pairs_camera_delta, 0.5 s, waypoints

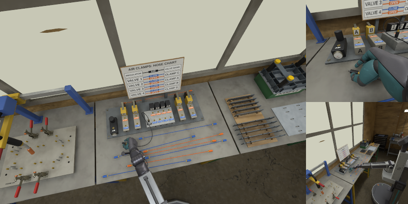R -213 308 1133, -65 23 72, 22 -86 47, 6, tips 15 30 122, 15 65 123, 6 36 87, -8 31 78, -18 32 70. Base. Camera 1165, -2 -47 -88

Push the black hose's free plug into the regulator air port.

position x=+1 y=+7 z=+16 rotation rx=+0.2 ry=+0.2 rz=+0.2 grip=-1 thumb thumb_x=+0 thumb_y=-1 thumb_z=+0 index index_x=+0 index_y=+1 index_z=+0 middle middle_x=+0 middle_y=+0 middle_z=+0 ring ring_x=+0 ring_y=+0 ring_z=-1 little little_x=+0 little_y=+0 little_z=+0 | base forward=+0 left=+0 turn_left=+0.0
